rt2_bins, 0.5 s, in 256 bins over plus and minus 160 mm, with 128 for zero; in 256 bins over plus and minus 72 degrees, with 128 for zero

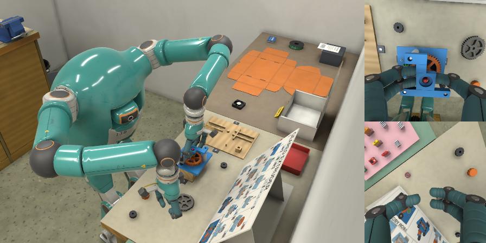R 563 -249 979, -1 1 -100, -91 41 1, 15, tips 0 -17 130, 12 15 130, -12 15 131. L 471 9 954, 2 1 -100, 11 -99 -1, 28, tips 0 24 129, 12 -21 130, -12 -21 131. Base. Camera 937 -683 1783, -46 62 -64, 80 61 1

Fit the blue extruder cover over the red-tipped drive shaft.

0 128 128 128 128 128 128 225 128 128 128 128 128 128 128 128 128 128 128 121 128 128 128 229 128 128 128 128 128 128 128 128 128 128 128 128
